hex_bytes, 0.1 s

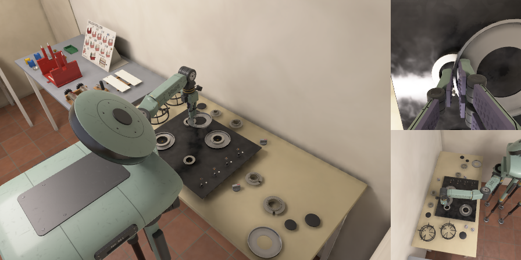R -104 1041 1310, 0 100 0, 68 0 -73, 6. Base. Camera 1972, -5 66 75, 100 8 0

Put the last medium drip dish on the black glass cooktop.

7C771781B800800800FFE800800800
